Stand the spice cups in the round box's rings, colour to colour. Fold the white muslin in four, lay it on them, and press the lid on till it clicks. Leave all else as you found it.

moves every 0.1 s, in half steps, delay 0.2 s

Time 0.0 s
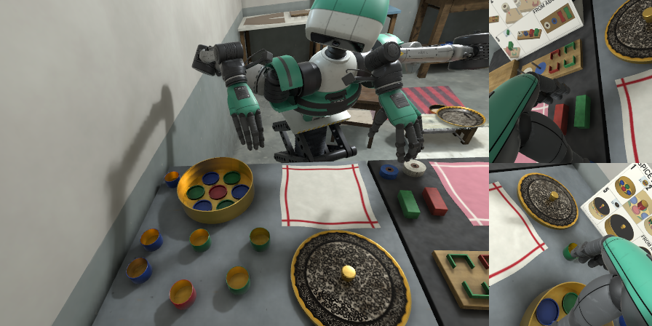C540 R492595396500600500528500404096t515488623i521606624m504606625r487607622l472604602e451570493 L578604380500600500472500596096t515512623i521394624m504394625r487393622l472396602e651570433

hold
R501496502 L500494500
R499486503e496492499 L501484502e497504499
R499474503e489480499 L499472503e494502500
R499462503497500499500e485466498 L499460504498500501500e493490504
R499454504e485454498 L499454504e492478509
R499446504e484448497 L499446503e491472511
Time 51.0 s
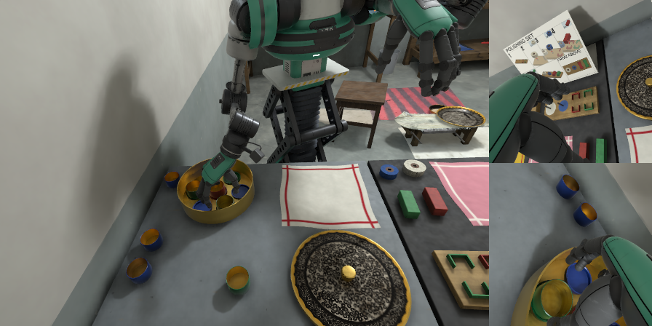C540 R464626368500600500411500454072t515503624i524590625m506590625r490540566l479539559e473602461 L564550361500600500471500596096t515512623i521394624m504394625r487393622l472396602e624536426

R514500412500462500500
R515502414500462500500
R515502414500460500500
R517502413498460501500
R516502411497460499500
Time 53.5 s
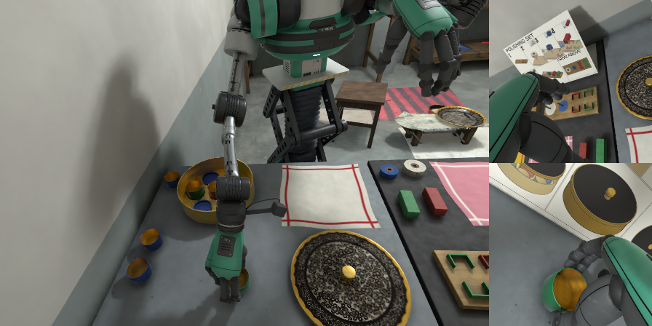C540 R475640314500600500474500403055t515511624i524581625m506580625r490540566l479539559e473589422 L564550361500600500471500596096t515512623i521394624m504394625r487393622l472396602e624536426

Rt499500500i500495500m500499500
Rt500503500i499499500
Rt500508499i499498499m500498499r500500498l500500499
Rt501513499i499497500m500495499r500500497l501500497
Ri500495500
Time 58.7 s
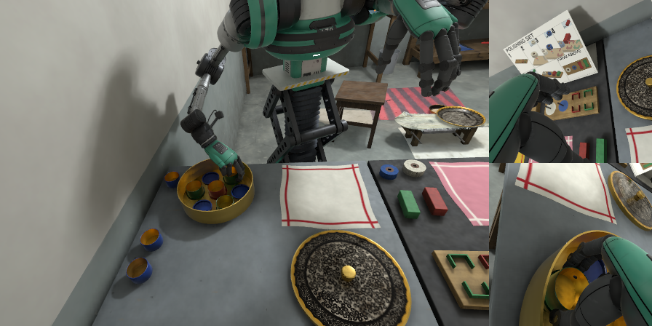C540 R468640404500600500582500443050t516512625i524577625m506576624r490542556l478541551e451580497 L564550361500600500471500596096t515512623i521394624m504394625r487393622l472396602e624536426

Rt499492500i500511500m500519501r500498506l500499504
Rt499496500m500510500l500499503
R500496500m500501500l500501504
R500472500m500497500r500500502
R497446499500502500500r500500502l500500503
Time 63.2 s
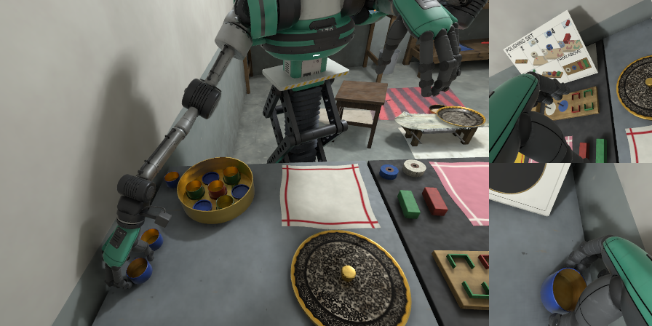C540 R411640323500600500443500418058t515508625i524581625m506581626r490540566l479539559e454577421 L564550361500600500471500596096t515512623i521394624m504394625r487393622l472396602e624536426

Rt500504500i500495500m500494500
Rt500504500i500495500m500494500
Rt500501500i500499500m500499500
Rt500506499i500498499m500499499r500500499
Rt501511499i500496499m500497498r500500497l500500498
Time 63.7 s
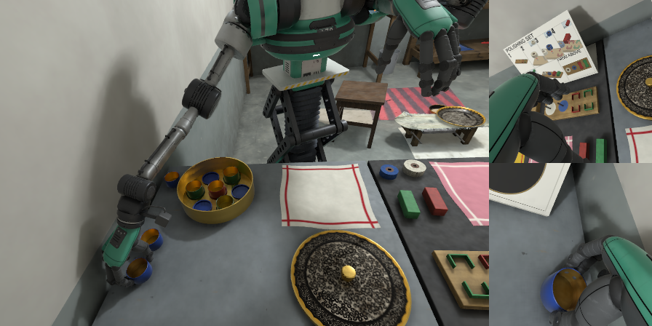C540 R411640323500600500443500418049t515511625i524574626m506574626r490540566l479539559e454577421 L564550361500600500471500596096t515512623i521394624m504394625r487393622l472396602e624536426

Rt501513499i499495499m500495498l501500497
R500494500t501511499i499494499r500500497
R500472500t501512499i499492499m500493499r500500497l501501498
R501446502l500500498
R504418507r500500497l500500498
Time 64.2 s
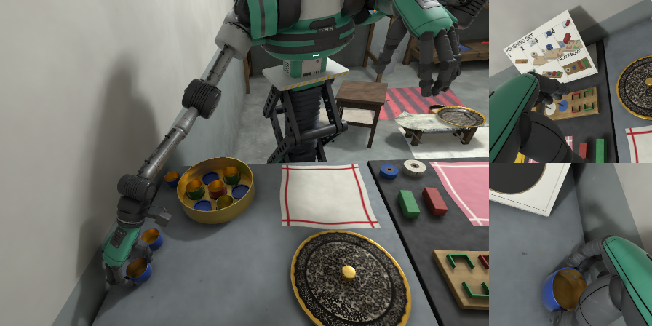C540 R411640323500600500443500418047t515513624i524575625m506574625r490540563l479540556e454577421 L564550361500600500471500596096t515512623i521394624m504394625r487393622l472396602e624536426

R514406517500496500500
R539424538500490500500t500513499i499493499r500501497l500501498
R566458563502482499500
R581488579501478497500
R584498583501476497500r500501498l500501498
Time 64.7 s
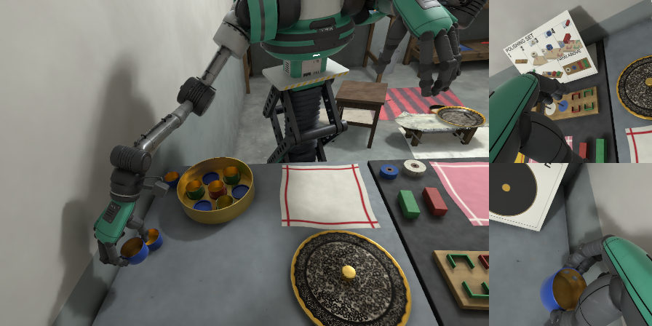C540 R416621328499600499447499415047t515512625i524574625m506574626r490540559l478540553e448578430 L564550361500600500471500596096t515512623i521394624m504394625r487393622l472396602e624536426

R584506583501476497500
R586506582501476497500
R584506583501478497500r500502499
R586504582502478499500
R586506582502476499500
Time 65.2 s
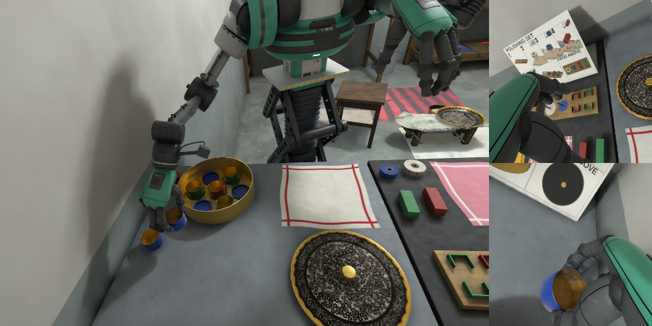C540 R437621349500600499465499406047t515512625i524574625m506573626r490541556l478542551e447587453 L564550361500600500471500596096t515512623i521394624m504394625r487393622l472396602e624536426

R584506583501476497500
R584506583503476497500e510496579
R584506583504478499500e509492577
R586506582502478499500
R583506579501478497500
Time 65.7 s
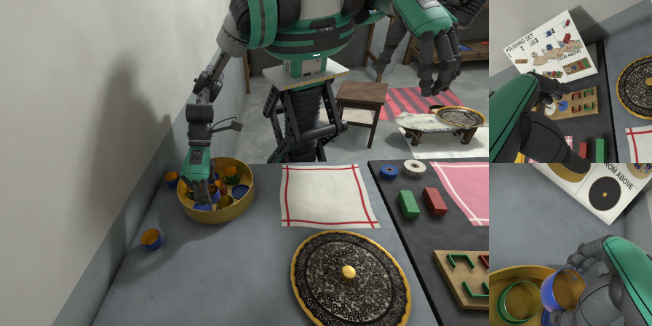C540 R458622369500600500484499401047t515512625i524574625m506573626r490543556l478542551e450589474 L564550361500600500471500596096t515512623i521394624m504394625r487393622l472396602e624536426

R571502566501480497500
R553502550502484499500
R529502527
R509502510
R501500502499500498500
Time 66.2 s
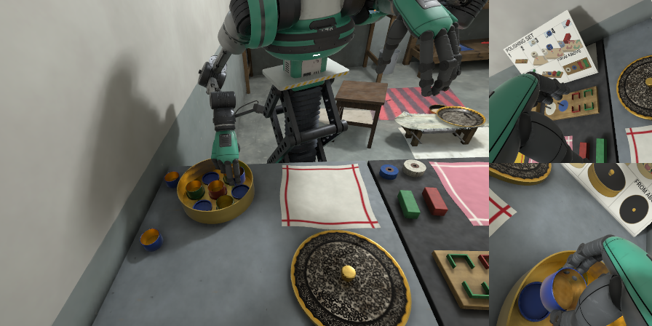C540 R475623386499600500500500400047t515512625i524574625m506573626r490543556l478542551e453586490 L564550362500600500471500596096t515512623i521394624m504394625r487393622l472396602e624536426

R500500500
hold
hold
R500526500
R498554501
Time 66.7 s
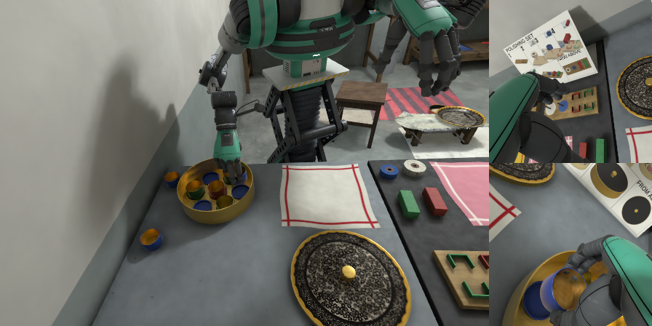C540 R476623386500600500500500400047t515512625i524574625m506573626r490543556l478542551e453586491 L564550361500600500471500596096t515512623i521394624m504394625r487393622l472396602e624536426

R498570501
R501564502
R503552501
R500536500
R500518500
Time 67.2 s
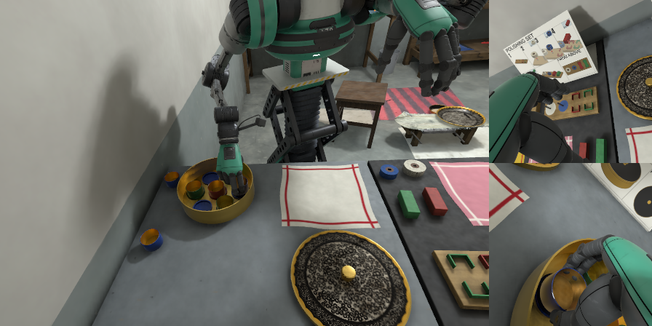C540 R475637386500600500500500400047t515512625i524574625m506573626r490543556l478542551e456587493 L564550361500600500471500596096t515512623i521394624m504394625r487393622l472396602e624536426

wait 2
R500506500
hold
Rt500507500i500497500m500498500
Rt501500500i500501500m500500501
Rt500499500m500501500
Rt500498500i500502500m500502500
Rt500498500i500502500m500503500
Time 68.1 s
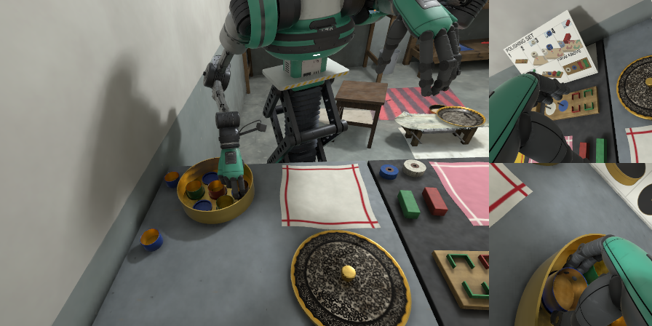C540 R475640386500600499500499400048t514511625i524574626m506573626r490543556l478542551e457588493 L564550362500600500471500596096t515512623i521394624m504394625r487393622l472396602e624536426

Rt501498500i500503500m500504501
Rt501493500i500511500m500515501r500499504l501498502
Rt501491500i500514500m500522500l501497503
Rt500495500i500511500m501520500r500498507l500499504
Rt500499500m501506500l500499503
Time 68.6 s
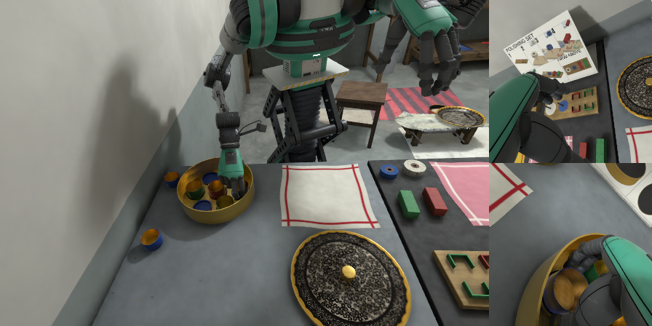C540 R475640386500600500500500400062t514505625i524582626m506582626r490542558l478540552e457588493 L564550362500600500471500596096t515512623i521394624m504394625r487393622l472396602e624536426

R500484500t500502500m500498500r499501503
R500458500m500496500r500500502l500500502
R492430496500502500500m500497500r500500502
R479414488500506500500l501500502
R454422473500516500500l501500502
